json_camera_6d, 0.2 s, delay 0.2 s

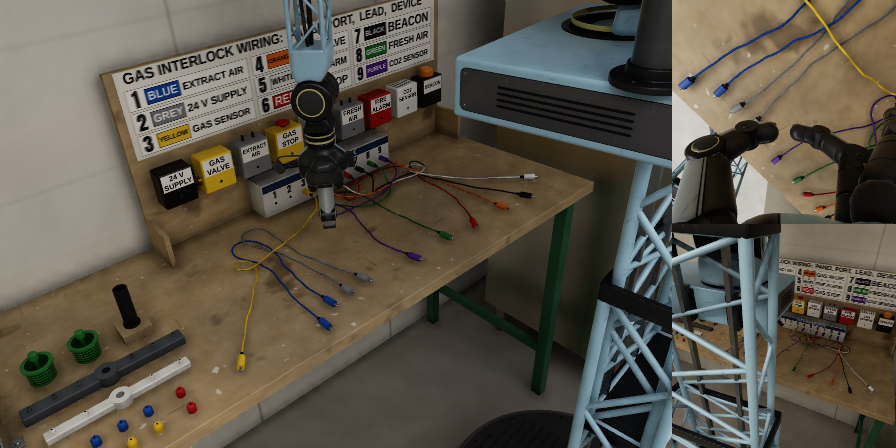R -15 -13 1223, 9 84 53, -6 -53 84, 13, tips 0 -19 157, 30 125 157, 0 18 160, -30 125 157. Base. Camera 757, -9 -85 -53
{"arm": {"position": [-0.015, -0.013, 1.223], "rotation": [-0.995, 0.104, -0.003, -0.058, -0.532, 0.845], "gripper": 0.013, "thumb": [0.000, -0.019, 0.157], "index": [0.030, 0.125, 0.157], "middle": [0.000, 0.018, 0.160], "ring": [-0.030, 0.125, 0.157]}, "base": [0.000, 0.000, 0.000]}

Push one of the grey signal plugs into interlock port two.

{"arm": {"position": [-0.006, 0.027, 1.180], "rotation": [-0.851, -0.205, 0.484, 0.513, -0.518, 0.684], "gripper": 0.013, "thumb": [0.000, -0.020, 0.158], "index": [0.030, 0.125, 0.157], "middle": [0.000, 0.017, 0.160], "ring": [-0.030, 0.125, 0.157]}, "base": [0.000, 0.000, 0.000]}
